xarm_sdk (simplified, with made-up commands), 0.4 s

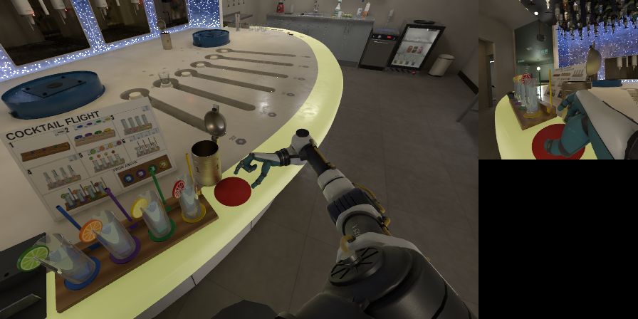R 445 -355 73, -11 84 -54, 72 44 54, 41, tips 15 8 125, 15 85 125, 6 44 75, -10 40 66, -22 39 59. Base. Head -35 41. Camera 64 -55 595, 60 -43 -67, -58 -81 0
arm.set_servo_cartesian([444.7, -354.7, 72.8, 134.8, -40.4, 154.4])
arm.set_gripper_position(366)
arm.move_thumb(14.9, 8.1, 124.5)
arm.move_index(15.2, 85.2, 125.5)
arm.move_middle(6.3, 43.7, 74.6)
arm.move_ring(-9.5, 39.9, 65.6)
arm.move_little(-21.5, 39.2, 59.3)
base.move(0.0, 0.0, 0.0)
head.move(-35.5, 41.4)

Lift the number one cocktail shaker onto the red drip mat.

arm.set_servo_cartesian([477.3, -360.8, 79.4, 130.6, -54.3, 146.5])
arm.set_gripper_position(365)
arm.move_thumb(14.9, 8.2, 124.5)
arm.move_index(15.2, 85.4, 125.5)
arm.move_middle(6.3, 43.7, 74.7)
arm.move_ring(-9.5, 39.9, 65.8)
arm.move_little(-21.3, 39.3, 59.1)
base.move(-0.1, 0.1, 0.0)
head.move(-35.4, 41.3)
